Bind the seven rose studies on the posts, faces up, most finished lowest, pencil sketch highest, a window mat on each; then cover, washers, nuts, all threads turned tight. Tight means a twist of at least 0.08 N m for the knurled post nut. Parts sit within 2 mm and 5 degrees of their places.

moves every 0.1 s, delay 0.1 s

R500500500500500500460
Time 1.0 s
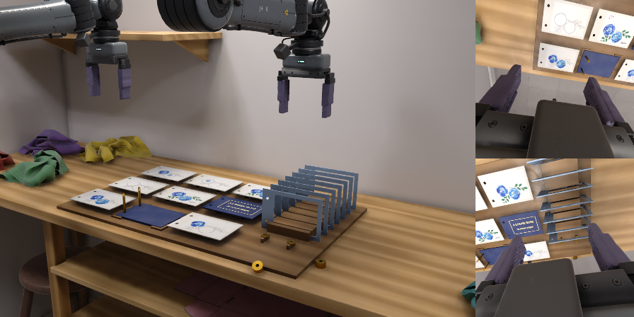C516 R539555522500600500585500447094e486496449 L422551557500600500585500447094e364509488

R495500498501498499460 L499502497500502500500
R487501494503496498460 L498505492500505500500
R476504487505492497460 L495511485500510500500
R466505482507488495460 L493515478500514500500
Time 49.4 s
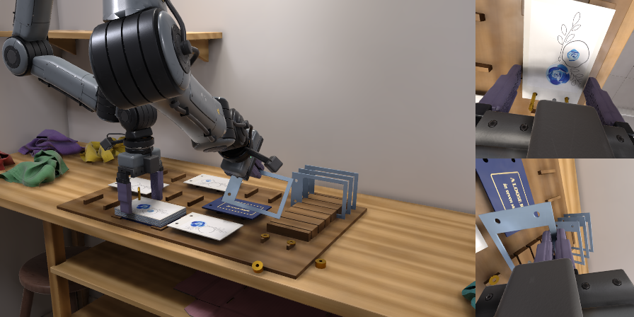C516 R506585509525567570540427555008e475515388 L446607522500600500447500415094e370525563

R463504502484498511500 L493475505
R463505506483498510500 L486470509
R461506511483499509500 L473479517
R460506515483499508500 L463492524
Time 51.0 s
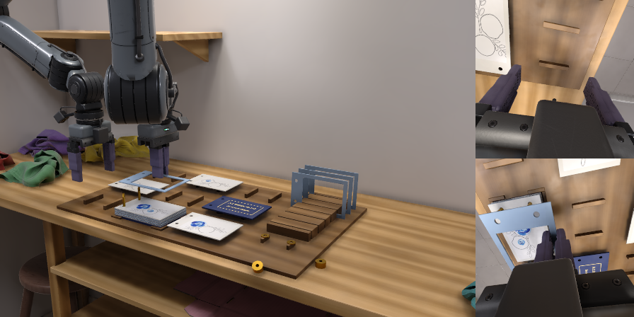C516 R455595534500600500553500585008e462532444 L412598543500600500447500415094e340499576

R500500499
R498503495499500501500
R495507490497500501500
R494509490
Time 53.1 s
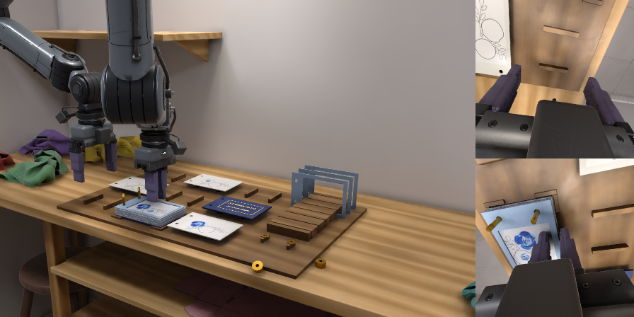C516 R452609529498600497553503585018e461532444 L414598542500600500447500415094e341501574

R500500500 L508500495
L510500494
L511500493
R500498500 L512500492
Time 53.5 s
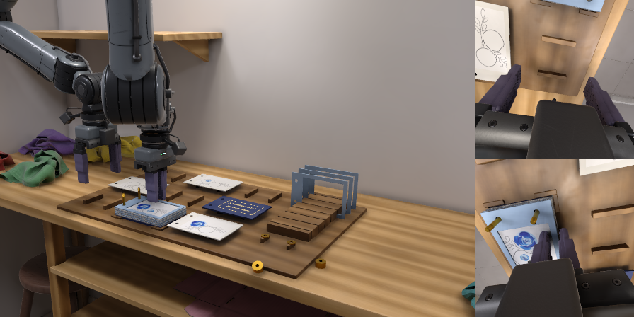C516 R452609529498600497553503585016e461532444 L418598539500600500447500415094e344505572

R500490500 L513500492
R502481499501500500505 L513500492
R510473494505500499500 L513500491
R521468487509500497500 L514500490
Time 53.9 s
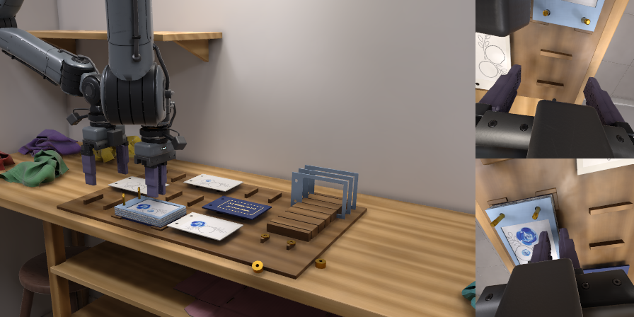C516 R454601529499600501553500585016e462532439 L424598536500600501447500415094e348510570

R533475480513500496500 L515500490
R540484476517499496500 L516500490
R544488474518499496500e506487440 L515500490
R544489475519499495500e501484443 L515500489
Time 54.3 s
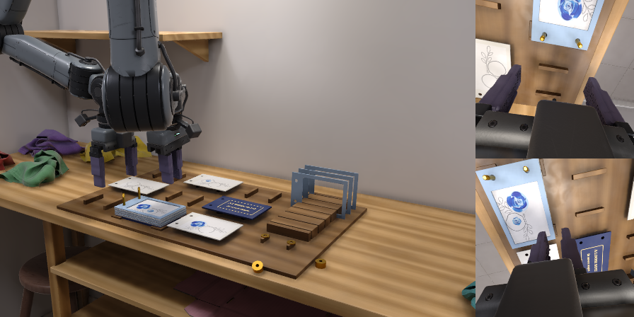C516 R468593520504598521551480584021e467529416 L430598532500600500447500415094e353515568

R543490478519500494500e504481449 L516500491
R542491481518500494500e511479456 L517500489
R542493485518500493500e514479463 L517500489
R541495489518501492500 L518500489
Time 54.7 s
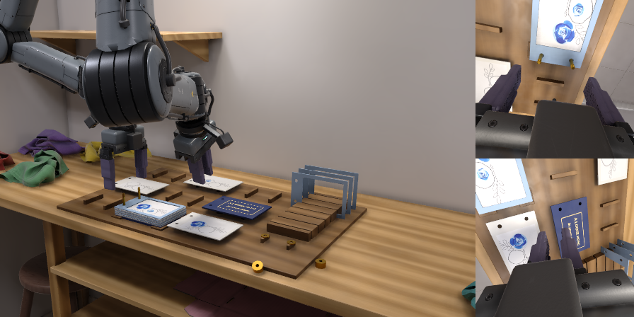C516 R489588511513586550548451573021e471520396 L438598526500600500447500415094e360519565

R539496493517501491500 L518500489
R539498496517501490500 L519500488
R538500500516502490500 L520499487
R536501503516503489500 L521500487
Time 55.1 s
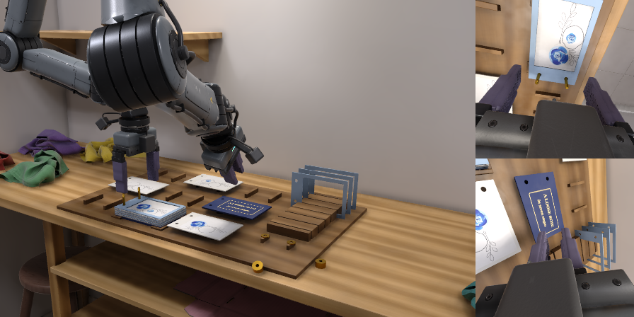C516 R507588509525568569541428556021e475515390 L447598521500600500447500415094e368524561

R534503507515503488500 L522500486
R533505510515503488500 L523500486
R533506512515504487500 L525500484
R532506512514504487500 L527500483
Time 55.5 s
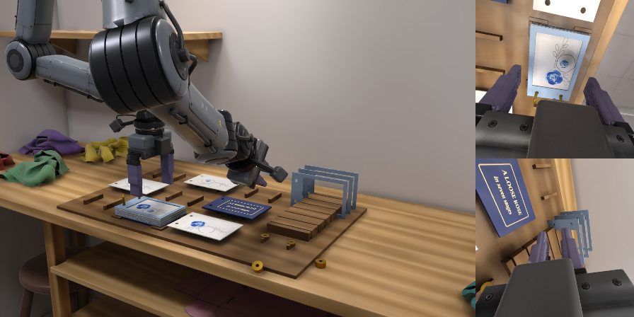C516 R522589513539544581528411536021e474519395 L457598515500600501447500415094e378529556

R531506512514504488500 L530500481
R532506512514504488500 L533501479499500499500
R530506511513504488500 L536505477
R528505510513504489500 L536510477
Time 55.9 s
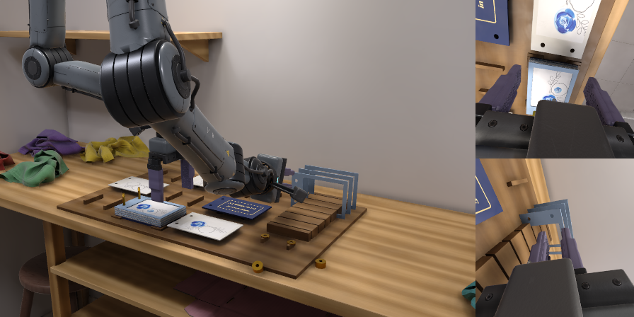C516 R534592518548522585514402517021e474526410 L469598507500600500447500415094e393532549

R522504507510503491500 L526515483
R514502506507502494500 L512517492
R505502503503501497500 L502512499
R501501501 L500504500
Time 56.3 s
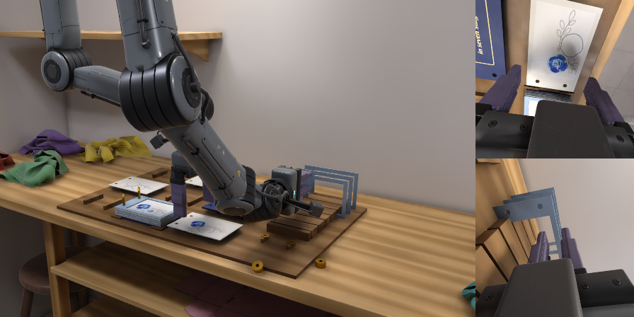C516 R542593521553504585502400503021e476529421 L479605501500600500447500415094e401532545

hold
hold
L501509502498500502500
R500500501 L501516502495500504500
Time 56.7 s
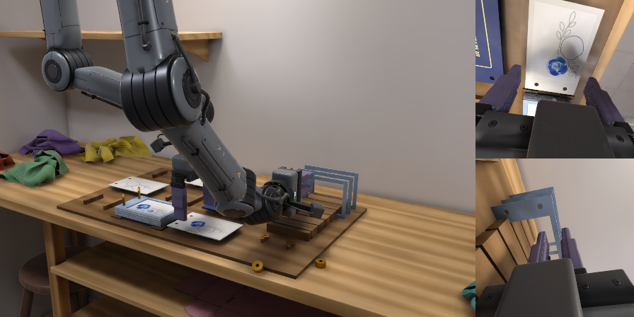C516 R542593521553504585502400503021e476529421 L479607501499600499447498415094e401532543

R504499506 L501515500
R507499511 L500510500
R508500513 L500505500
R506501511 L498502498
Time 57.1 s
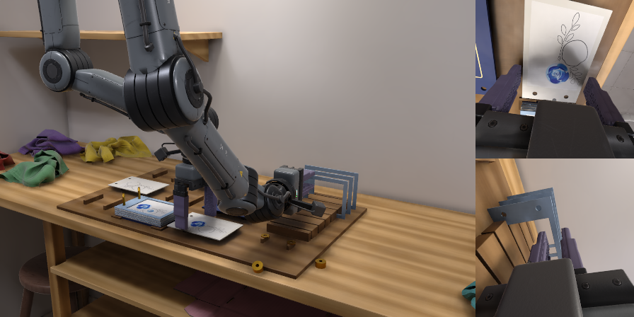C516 R545593525553504585502400503021e477530425 L479612501497600495447494415094e402532541

R505500508 L498503497502500498500
R504500507 L499505499505500497500
hold
R501500502 L501501501
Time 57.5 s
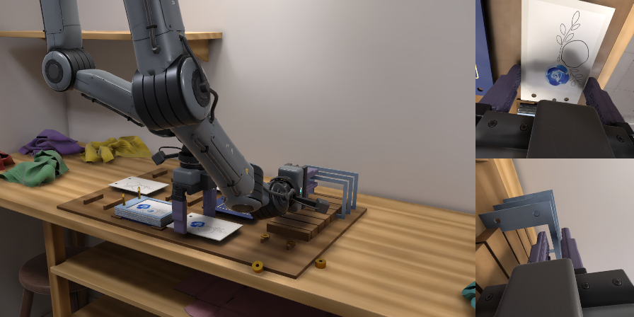C516 R546593528553504585502400503021e479530428 L479613501500600500447500415094e404532544

R500501499
R500501500500500501479 L500500500500500500491
R500500500
hold
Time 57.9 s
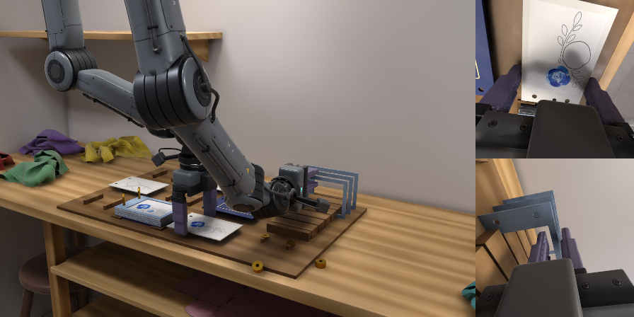C516 R546593528553504585503400503016e479530428 L479613501500600500447500415094e404532544

hold
hold
hold
R500495500 L500496500500500500492
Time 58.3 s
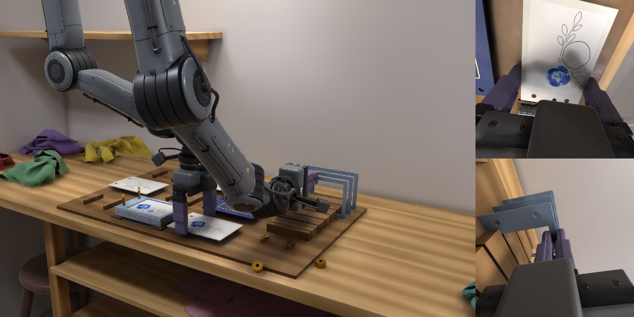C516 R546593528553504585503400503008e479530428 L479613501500600500447500415091e404532544

R500487500 L500489500
R498483499499500501500 L497479501
R493483497497499502500 L493469504
R484487493494498505500 L484470510
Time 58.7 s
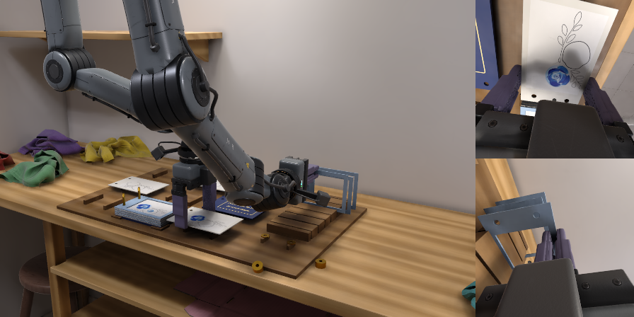C516 R546588528553506585504400505008e478529420 L478606501500600500447500415091e400532545

R476493489490497508500 L472480518
R470498487488497511500 L463491524
R467499486488497512500 L460498526
R467499484487496512500 L461501526
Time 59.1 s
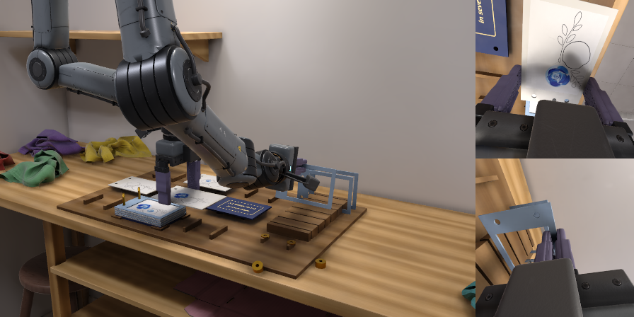C516 R535585523547526584517404521008e476524404 L465598509500600500447500415091e384530553

R467500483487496511500 L464502523500499500500
R467500484487496511500 L470501520
R466500484487496512500 L478501515
R467499483487496512500 L488501508
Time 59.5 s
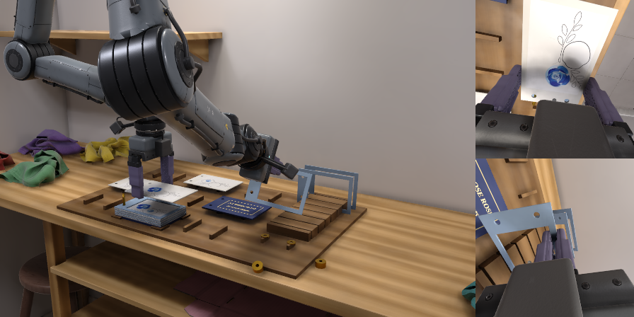C516 R520585515536550579531414541008e476517393 L450599519500600500448500415091e370526559

R466499483487496512500 L495500503
R466499484487496512500
R468499484487496512500 L500500500
R473500486489497510500e502495494
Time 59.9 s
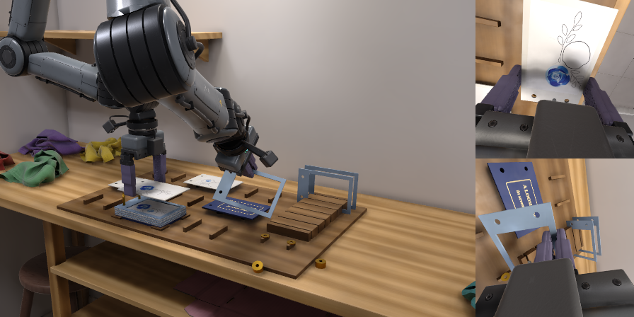C516 R503584506519572566543433560008e478512387 L448599520500600500448500415091e369525560

R480500490492498507500
R488500495495499504500
R496500498498499502500
hold
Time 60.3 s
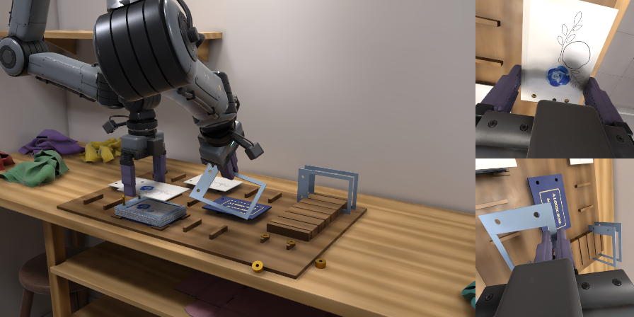C516 R497584503512579560546442567008e478512386 L448599520500600500448500415091e369525560

hold
hold
L497501502
L494503504
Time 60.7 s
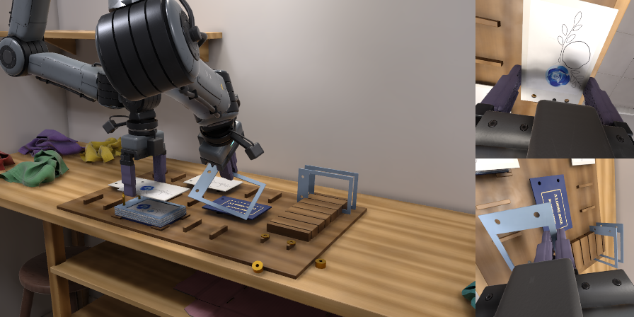C516 R497584503512579561546442567008e478512386 L448599521500600500448500415091e369525560

L493504505
L494504504
L497504502
L499504501
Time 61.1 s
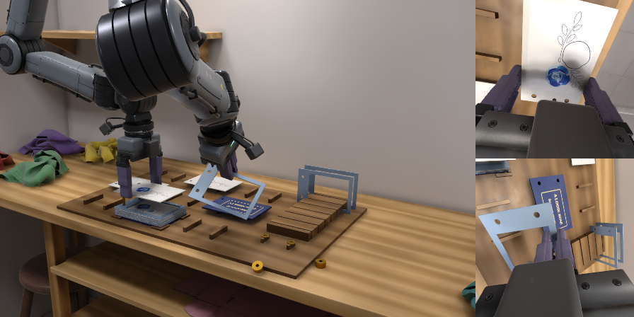C516 R497584503512579561546442567008e478512386 L445601522500600500448500415091e367524561

L500504500
L500504500
L500505500
L500505500
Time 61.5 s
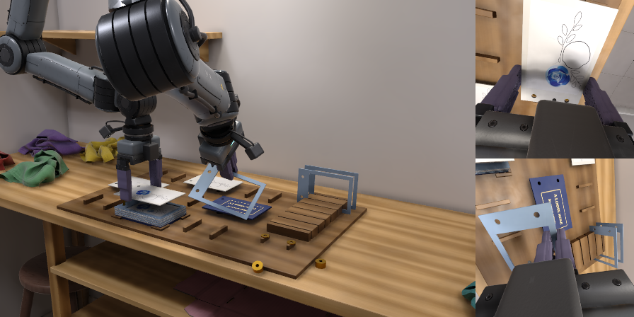C516 R497584503512579561546442567008e478512386 L445603522500600500448500415091e367524561

hold
hold
hold
R499500501 L500508500
R498500501499500500500 L499515499500500500510
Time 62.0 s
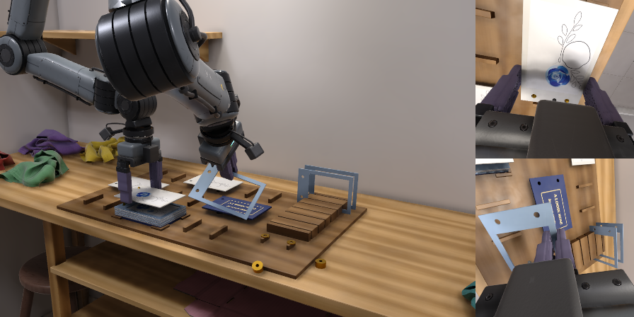C516 R497584504512579561546442567008e478512386 L445604522500600500448500415091e368524561

R498501502 L500512499
R497501502498500501500 L500506500
R496501503
R495501504498500500500 L500501501
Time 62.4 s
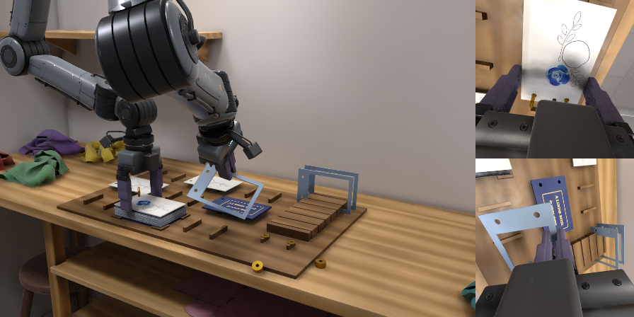C516 R496585505511580559547443568008e478513387 L445609522500600500448500415094e369525561

R494502504497501500500
R494502505497501501500 L500500500
R493502505497500501500
R492502506496500501500 L500499500
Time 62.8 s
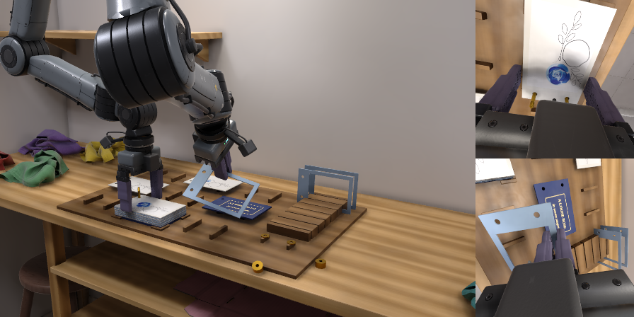C516 R493585507511583555548447570008e476516390 L445609522500600500448500415094e369525561

R491502506496500501500 L500491500
R491503507495500501500 L501482502
R489503508495500501500 L507475510
R489503509495500501500 L514474521
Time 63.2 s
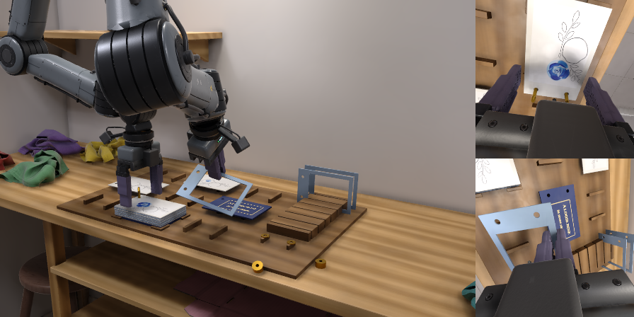C516 R489587510510587549549453573008e475519395 L447602524500600500448500415094e367524560

R489503509495500501500 L521483532
R488503509494500501500 L526494540
R488503509494501501500 L528500544
R487504509494501502500 L528501545
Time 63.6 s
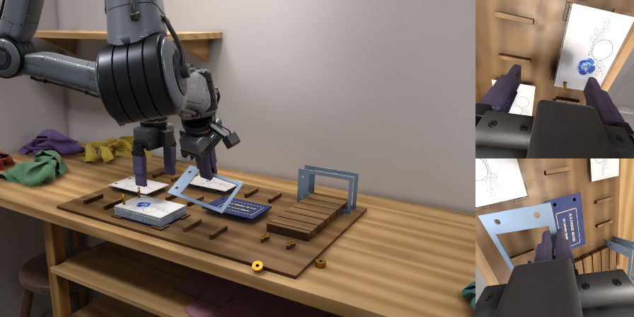C516 R484588513509590542549459577008e473523402 L456597538500600499448499415094e369526546

R486504510494500502500 L529500544
R486504511494500501500 L529500545
R486504511493500501500 L529501545
R484504512492500502500 L528502544501501500500
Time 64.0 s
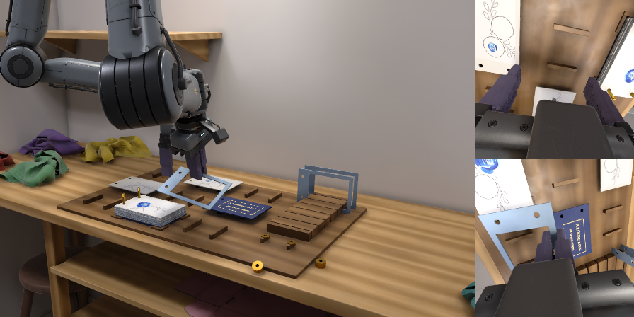C516 R478590517507594534551467580008e471527411 L468598558500600499448499415094e383531540

R482504513492500502500 L526507541
R482504514492500502500 L523512537
R480505514490501502500 L516516524
R477506516489501502500 L507516511
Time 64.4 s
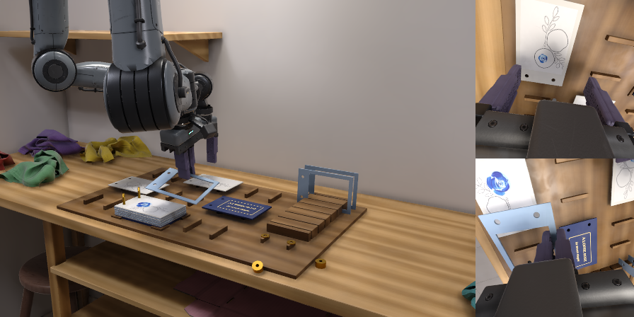C516 R470592523504598522551479583008e469531423 L479602575499600500447499415094e397532546

R473507519488501503500 L500511503
R471507521487500503500
R475505518489500503500
R482503513492501502500
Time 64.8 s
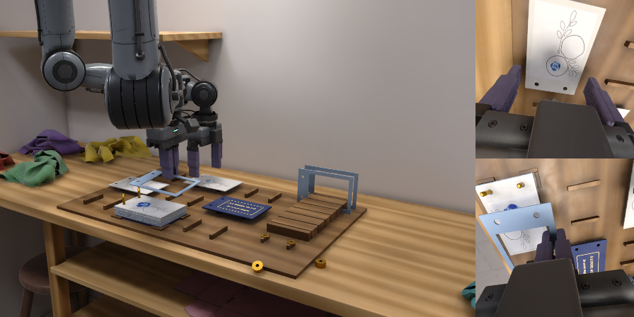C516 R458595532501600503552497585008e463532441 L479605576499600500447500415094e397532548

R491502506
R497500502499500500500
hold
hold
